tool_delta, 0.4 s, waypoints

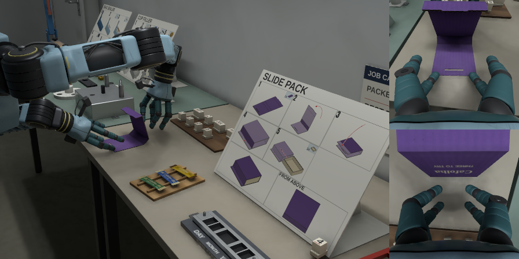R -135 510 1338, -26 95 -17, -57 0 82, 40, tips 18 -29 131, 19 28 131, -19 29 131, -19 -29 131. L -264 527 1250, 70 53 49, 57 0 -82, 112, tips 19 66 131, 19 -66 131, -19 -38 132, -19 39 132. Base. Camera 1337, 0 37 93, 100 0 0

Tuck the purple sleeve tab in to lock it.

R506500502500505500501t500500500i500500500m500500500r500500500 L495500505500500500500m500500500r500500500 B500500500
